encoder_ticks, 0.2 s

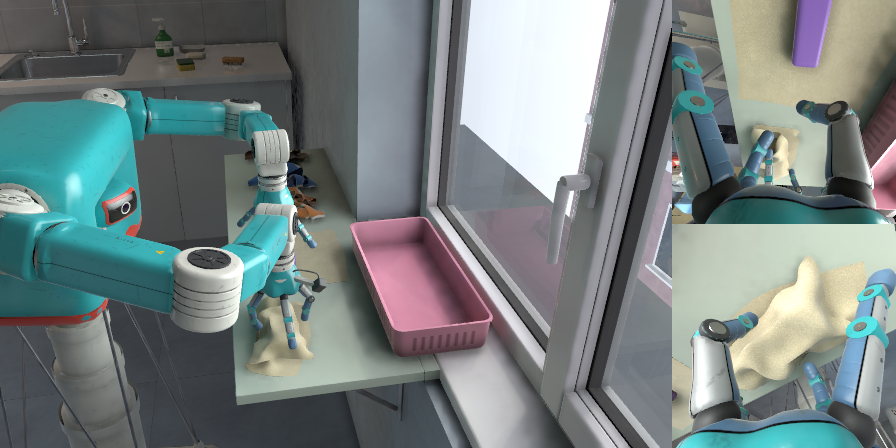R joints 78 40 -78 102 81 -82 -115, 433 -116 44, 0 -1 -100, -98 -21 0, 75, tips 0 -44 123, 94 0 111, 0 44 123, -95 0 110. L joints 76 36 -63 104 -98 97 135, 423 92 109, 0 0 -100, 58 82 -1, 40, tips 0 27 123, 96 0 109, 0 -27 123, -96 0 108. Torso joints 383. Base. Camera 465 -1093 768, 7 88 -47, 100 -8 -1
2931,2504,1161,3207,2974,1111,740,75,0,-44,123,94,0,111,0,44,123,-95,0,110,2909,2460,1331,3228,931,3149,3583,40,0,27,123,96,0,109,0,-27,123,-96,0,108,383,0,0,2048

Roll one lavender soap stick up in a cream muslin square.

2920,2499,1154,3201,2957,1123,737,75,0,-44,123,97,0,108,0,45,123,-97,0,108,2908,2460,1331,3228,930,3149,3583,40,0,27,123,96,0,109,0,-27,123,-96,0,109,383,0,0,2048
